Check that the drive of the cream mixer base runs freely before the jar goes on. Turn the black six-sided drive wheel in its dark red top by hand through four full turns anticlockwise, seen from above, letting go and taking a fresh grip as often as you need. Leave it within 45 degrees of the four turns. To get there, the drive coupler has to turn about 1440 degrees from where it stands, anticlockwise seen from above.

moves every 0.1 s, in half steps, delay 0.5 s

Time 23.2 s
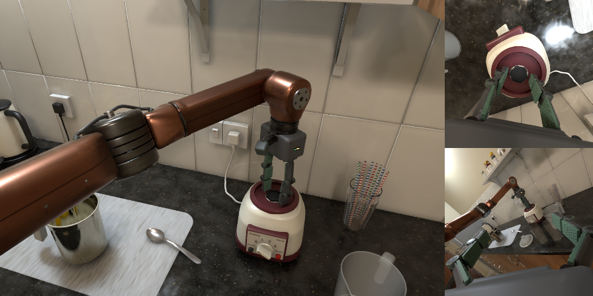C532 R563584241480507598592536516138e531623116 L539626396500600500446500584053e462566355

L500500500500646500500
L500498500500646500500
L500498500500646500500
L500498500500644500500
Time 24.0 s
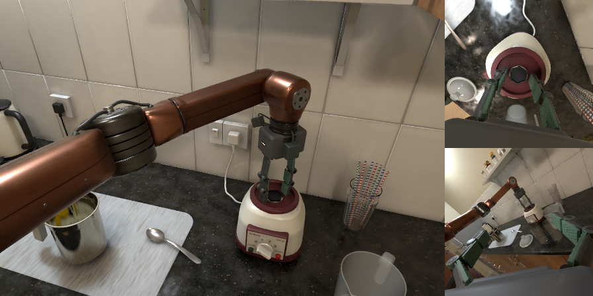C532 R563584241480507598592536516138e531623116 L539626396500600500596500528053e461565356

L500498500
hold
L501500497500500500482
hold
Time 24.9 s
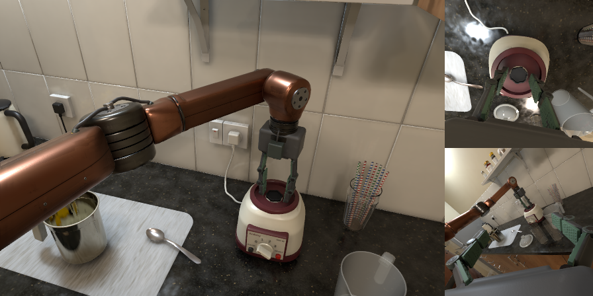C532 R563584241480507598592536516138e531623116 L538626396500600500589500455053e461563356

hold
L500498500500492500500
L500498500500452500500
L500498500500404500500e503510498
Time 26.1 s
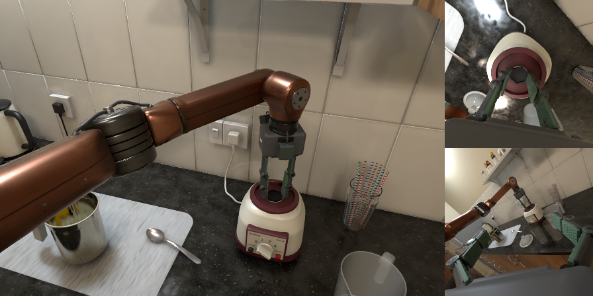C532 R563584241480507598592536516138e531623116 L538626396500600500600500509040e461565356

L500498500500356500500
L501498502500354500500e505510497
L501498502500354500500
L501498502500354500500
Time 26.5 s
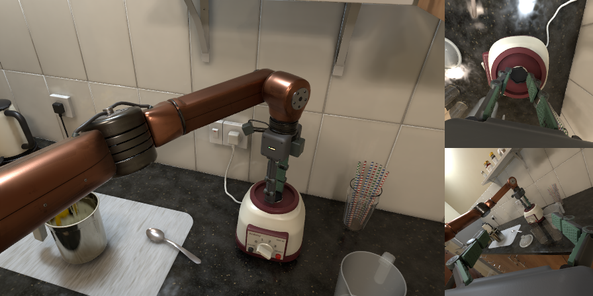C532 R563584241480507598592536516138e531623116 L538626396500600500548500588040e461565356

L501498502500356500500
L501498502500356500500
L501498502500356500500
L501498502500354500500
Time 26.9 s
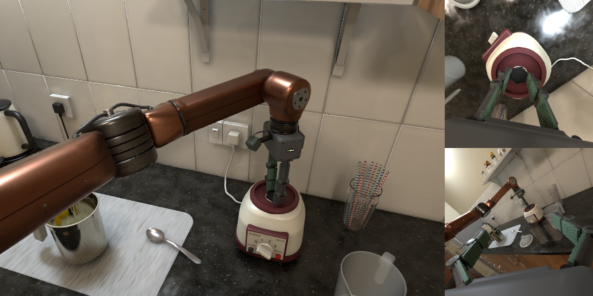C532 R563584241480507598592536516138e531623116 L538626396500600500464500593040e462566356

L501498502500354500500e502510496
L501498502501356502500
L501498502501356502500
L500498500501356502500
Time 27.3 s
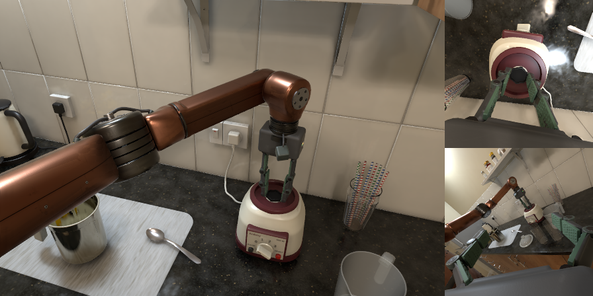C532 R563584241480507598592536516138e531624116 L538626396500600500405500532040e462567355

L498498501500354500500
L498498501500364500500
L498498501500404500500
L500498500500450500500
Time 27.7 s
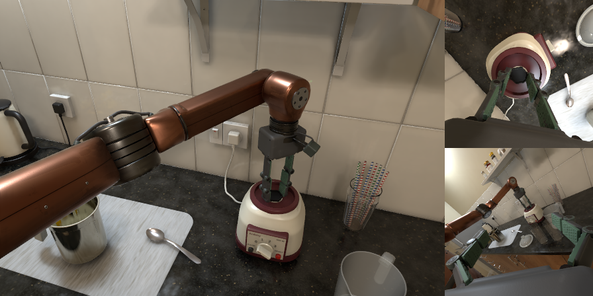C532 R563584241480507598592536516138e531623116 L538626396500600499415500448040e462569355

hold
hold
hold
hold
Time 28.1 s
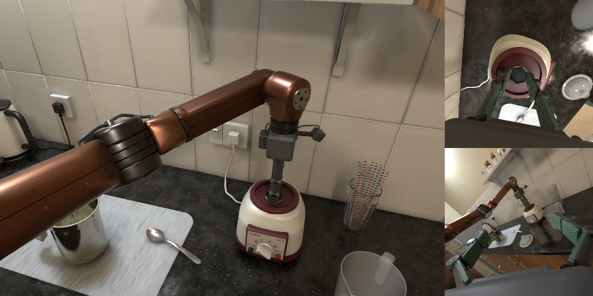C532 R563584241480507598592536516138e530623116 L538626396500600500484500401040e463570354

L500498500500502500513
hold
hold
hold
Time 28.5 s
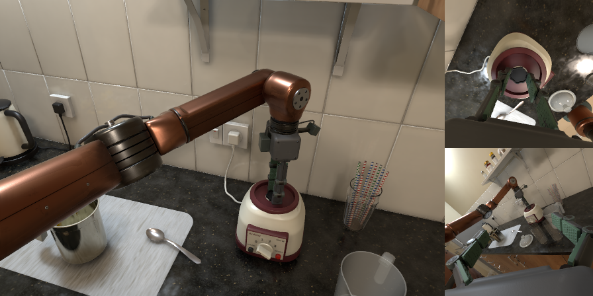C532 R563584241480507598592536516138e530623116 L538626396500600500507500400040e463570354

L499500498500508500500
L497500499500548500500
L498500501500594500500e497502499
L500500500500630500500
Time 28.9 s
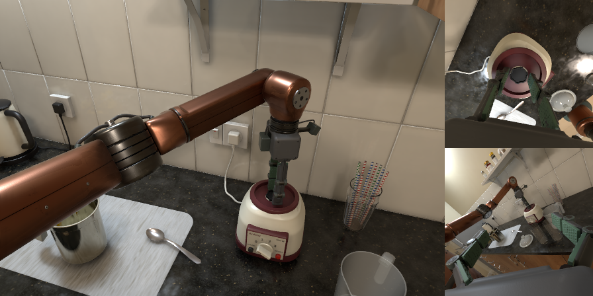C532 R563584241480507598592536516138e530623116 L539625396500600500506500400048e463570354

L502500499500642500500
L500500500500646500500
L498498501500646500500
L497498499500646500500
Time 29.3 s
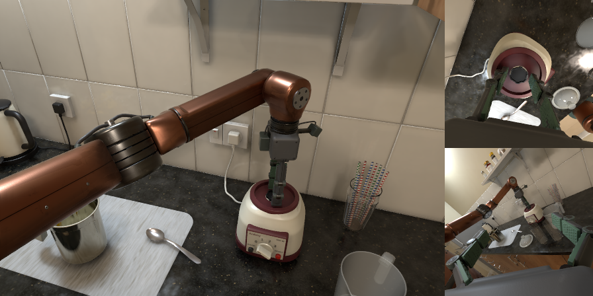C532 R563584241480507598592536516138e530623116 L538626396500600500491500400053e463570354

L499498498500644500500
L500498500500644500500
L500500500500644500500
L500500500499646498500e498500501
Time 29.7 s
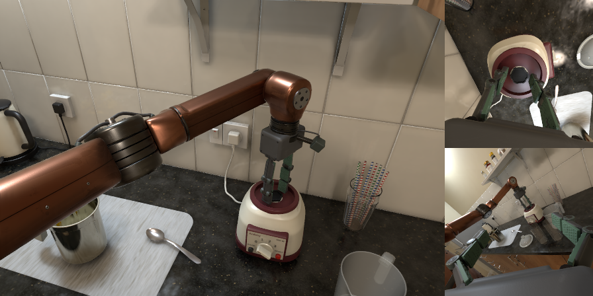C532 R563584241480507598592536516138e531623116 L539626396500600500420500440053e463569355

L499500498500646500500
L499500498500646500500
L500498500500644500500
L500498500500644500500
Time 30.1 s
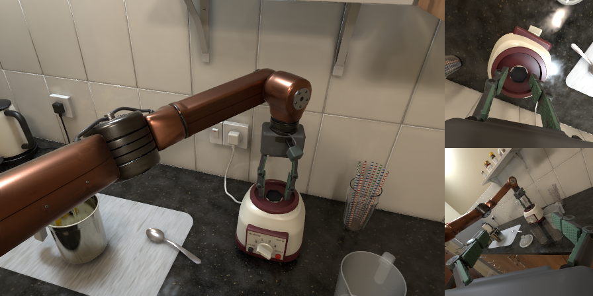C532 R563584241480507598592536516138e531623116 L538626396499600500401499512053e462567355

L500498500500644500500
L500500500500646500500
L500500500500646500500
L500500500500646500500
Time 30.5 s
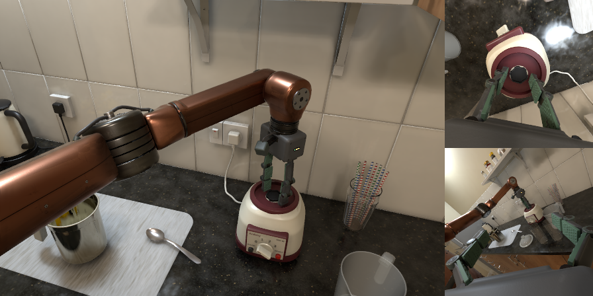C532 R563584241480507598592536516138e531624116 L538626396500600500446500584053e462567355

L499498498500644500500e498500501
L499498498500644500500
L499500498498644501500
L500500500498646501500
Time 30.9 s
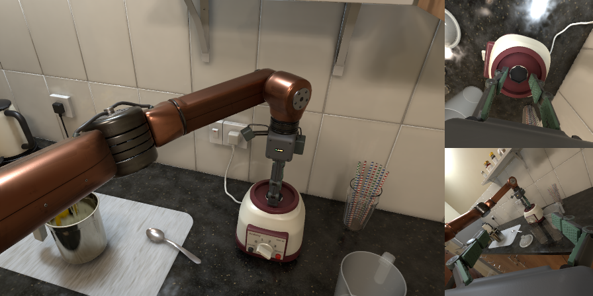C532 R563584241480507598592536516138e531624116 L539626396500600500540500592053e462565356

L500498500500638500500
L500500500500598500500
hold
L498500501500514500500
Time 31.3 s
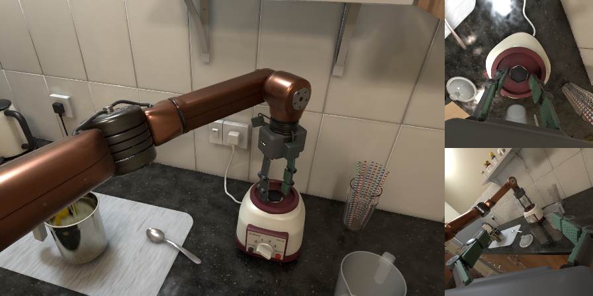C532 R563584241480507598592536516138e531623116 L538626396500600501596500529053e461565356

hold
hold
L499500498500500500482
hold
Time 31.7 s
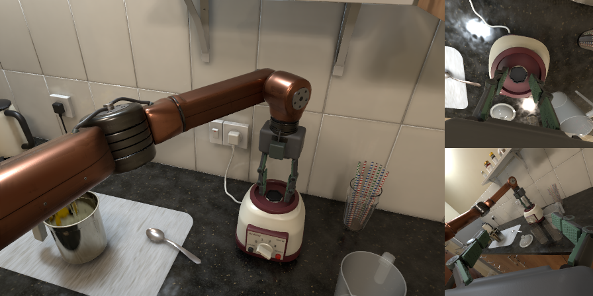C532 R563584241480507598592536516138e530623116 L539625396500600500592500461053e461564356

L500500500
hold
hold
hold
hold
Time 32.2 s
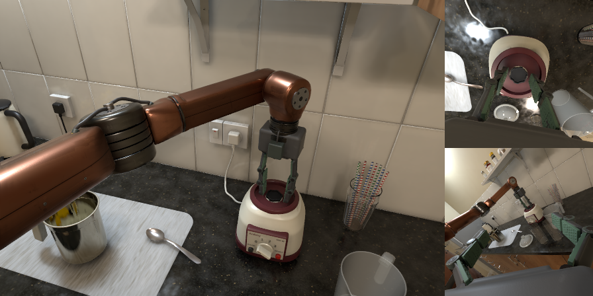C532 R563584241480507598592536516138e530623116 L538626396500600500589500455053e461563356

L500498500500500500492
L500498500500492500500
L500498500500450500500
L500498500500404500500
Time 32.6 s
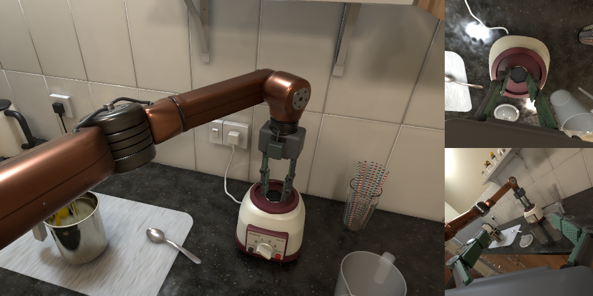C532 R563584241480507598592536516138e530623116 L538626396500600500589500455040e461564356

L500498500500370500500
L500498500500358500500e499508498
L500498500500356500500
L500498500500354500500
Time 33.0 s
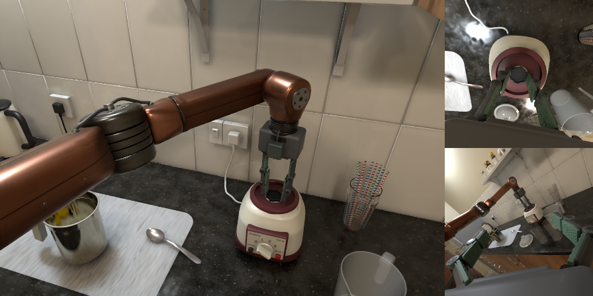C532 R563584241480507598592536516138e530623116 L538626396500600500590500455040e461564356

L500498500500354500500
L500498500500354500500
L500498500500356500500
L500498500500356500500e499508498
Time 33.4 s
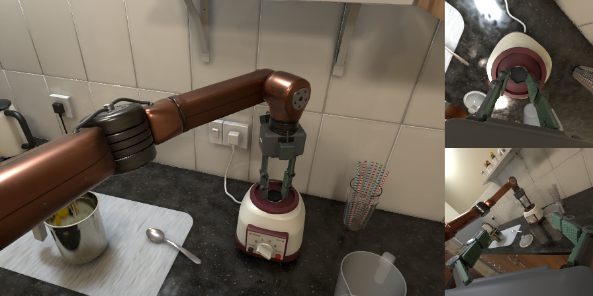C532 R563584241480507598592536516138e530623116 L538626396500600500600500509040e462564356

L500498500500356500500
L500498500500354500500
L500498500500354500500
L500498500500354500500
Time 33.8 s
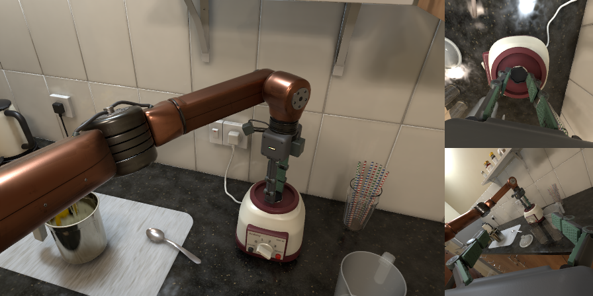C532 R563584241480507598592536516138e531623116 L538626396500600500548500588040e462565356

L501498502501356502500e504510495
L501498502501356502500
L501498502501356502500
L501498502501356502500
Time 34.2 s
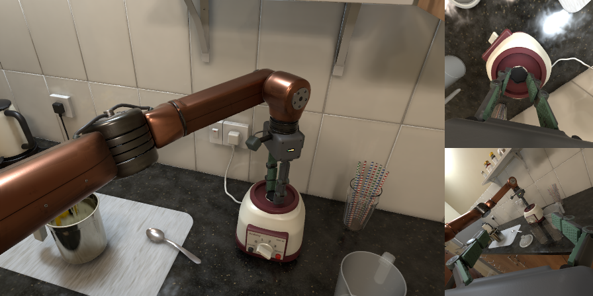C532 R563584241480507598592536516138e531623116 L538626396500600500474500597040e462566355

L501498502501356502500
L500498500501354502500
L500498500501354502500
L500498500501354502500e507510496
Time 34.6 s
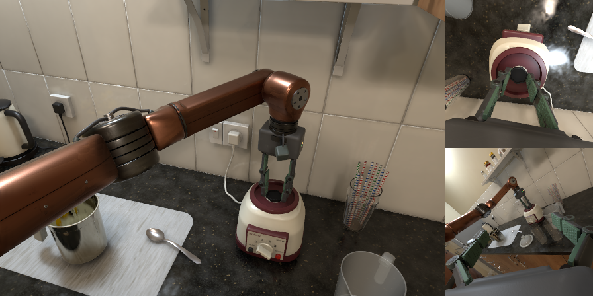C532 R563584241480507598592536516138e531624116 L538626396500600499409500542040e462568355

L500498500500356500500
L500498500500364500500
L500498500500404500500
L500498500500450500500
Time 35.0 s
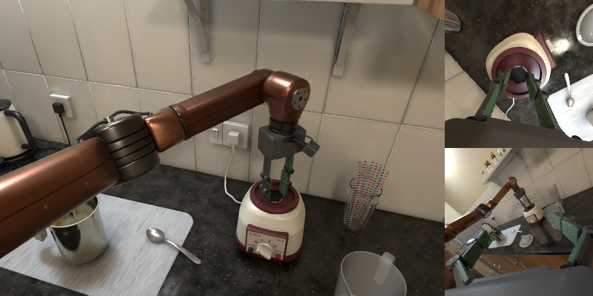C532 R562584241480507598592536516138e531624116 L538626396500600500414500448040e462569355

hold
hold
hold
hold
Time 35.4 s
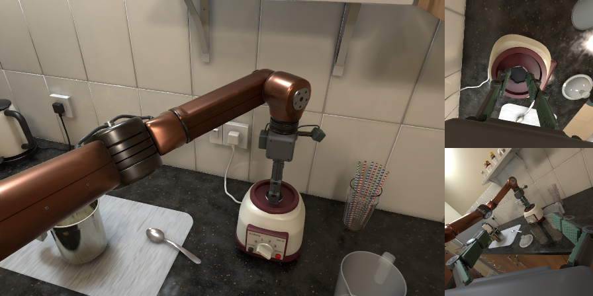C532 R563584241480507598592536516138e531623116 L538626396500600500484500401040e463570354

hold
L500498500500500500513
hold
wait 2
L500500500500528500500
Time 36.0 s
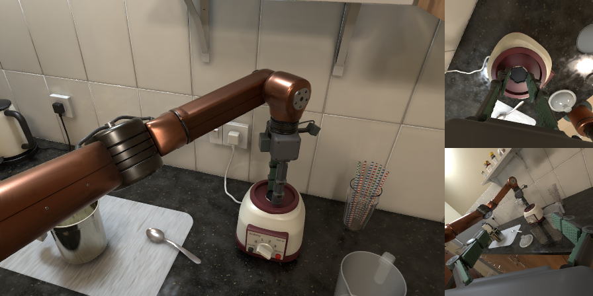C532 R563584241480507598592536516138e531623116 L538626396500600500506500400040e463571354

L500500500500574500500
L500500500500616500500
L498500501500638500500
L499500498500644500500
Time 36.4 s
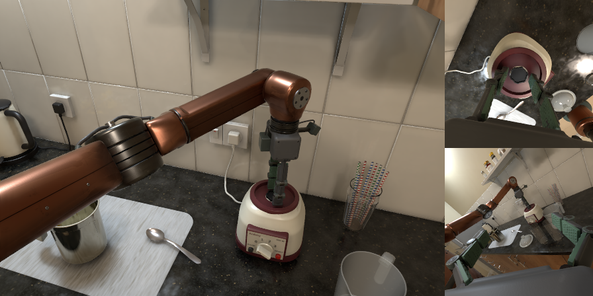C532 R563584241480507598592536516138e531623116 L539625396500600500506500400053e463570354

L497498499500646500500
L499498498499646498500
L500498500500644500500e498496501
L500500500500644500500
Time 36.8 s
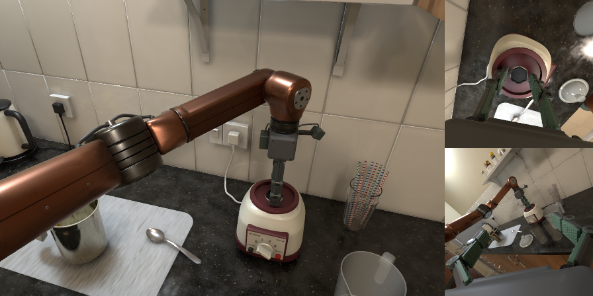C532 R563584241480507598592536516138e531623116 L539626396500600500472500404053e463570354

L500500500500644500500
L500500500500646500500
L500498500500646500500
L499498498500646500500
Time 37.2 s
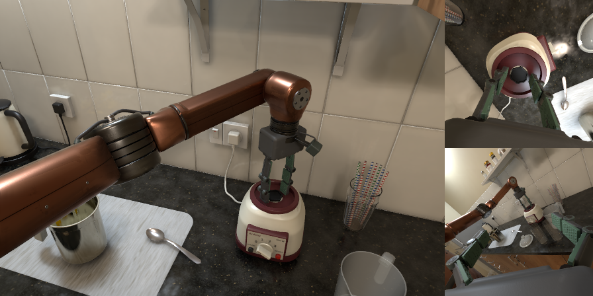C532 R563584241480507598592536516138e531623116 L538626396500600500409500459053e462568355

L499498498500644500500
L500500500500644500500e500502500
L500500500500644500500
L500500500499646498500
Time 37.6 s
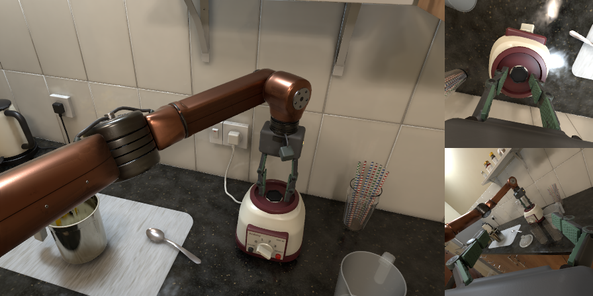C532 R563584241480507598592536516138e531624116 L539626396500600500410500543053e462567355

L498500501500646500500
L498498501500646500500
L500498500500644500500
L500498500500644500500
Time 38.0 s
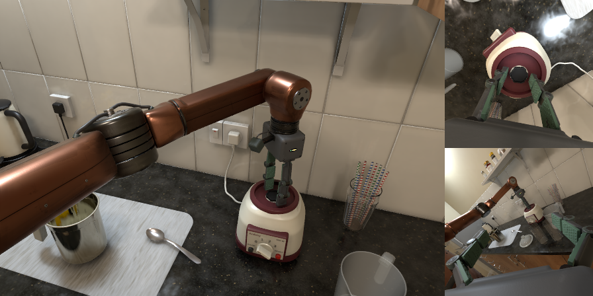C532 R563584241480507598592536516138e531623116 L538626396500600501475499597053e462566356

L501500497500644500500
L499500498500646500500
L499500498500646500500
L500498500500620500500
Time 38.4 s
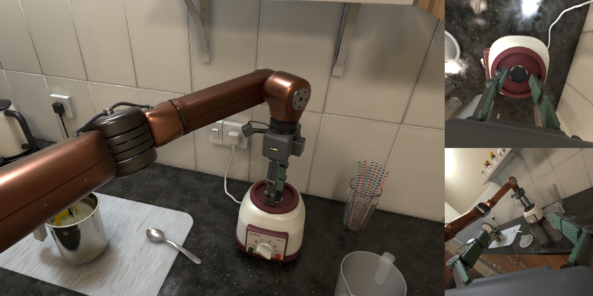C532 R563584241480507598592536516138e531623116 L538626396500600500559500581053e462565356

L500500500500572500500
hold
hold
hold
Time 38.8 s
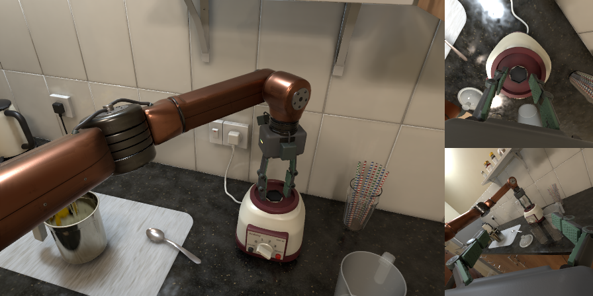C532 R563584241480507598592536516138e531623116 L538626396500600500598500518053e461564356

L498498501500500500482
hold
hold
hold
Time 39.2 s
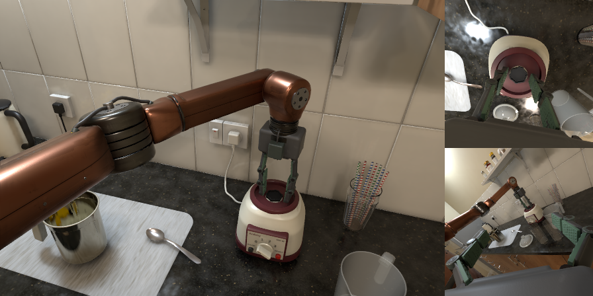C532 R563584241480507598592536516138e531623116 L539626396500600500590500456053e461563356

hold
hold
L499500498500500500491
hold
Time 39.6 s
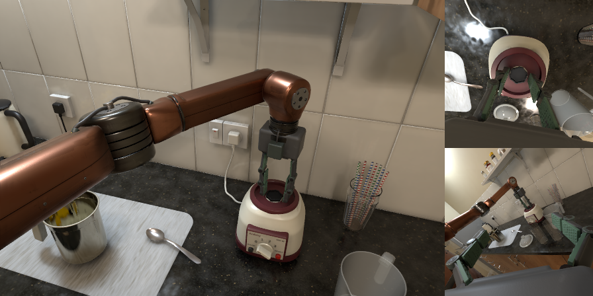C532 R563584241480507598592536516138e531623116 L539626396500600500589500455048e461563356

L499500498500492500500
L499500498500452500500e504510500
L499500498500404500500
L499500498500370500500
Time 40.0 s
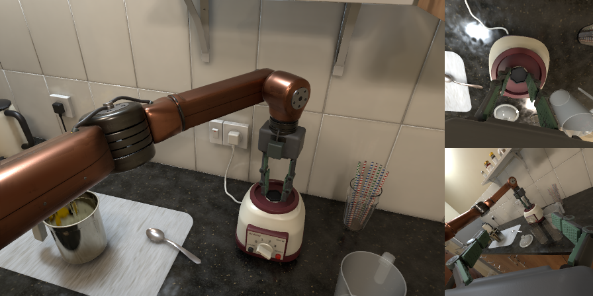C532 R563584241480507598592536516138e531623116 L538626396500600500589500455040e461563356

L501500497500358500500
L502500499500356500500
L502500499500354500500
L502500499500354500500
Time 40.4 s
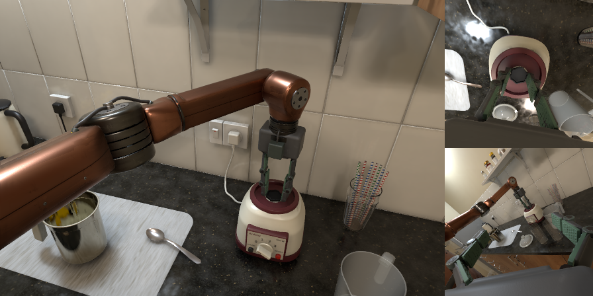C532 R563584241480507598592536516138e531623116 L538626396500600500592500462040e461563356

L502500499500356500500
L502500499500356500500
L502500499499356498500e503512498
L503500501499354498500
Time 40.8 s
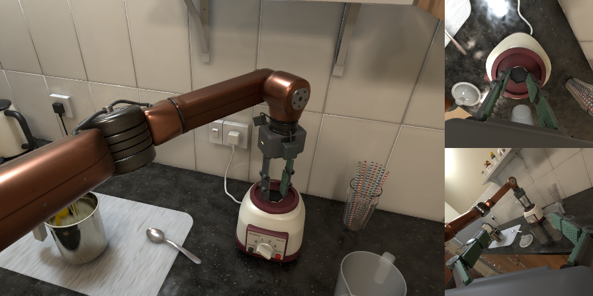C532 R562584241480507598592536516138e531623116 L538626396500600500592500540040e461565356

L503500501499356498500
L503500501502356499500
L503500501502356499500
L501500502502354499500
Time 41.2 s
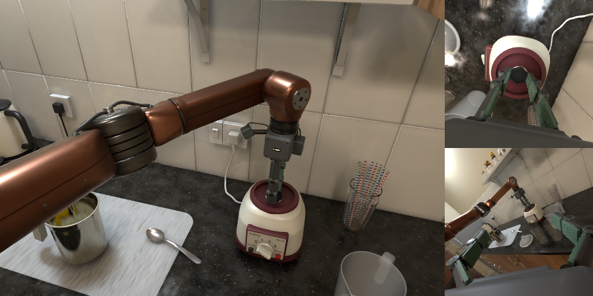C532 R562584241480507598592536516138e531623116 L538626396499600500528500596040e462565356

L501500502502354499500
L501500502502354499500
L501500502500356500500e502514496
L501500502500356500500
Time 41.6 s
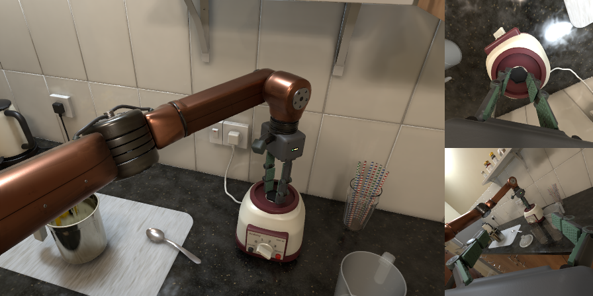C532 R562584240480507598592536516138e530623116 L538626396499600500445500583040e462567355

L501500502500356500500
L501500502500356500500
L499500503500354500500
L499500503500354500500
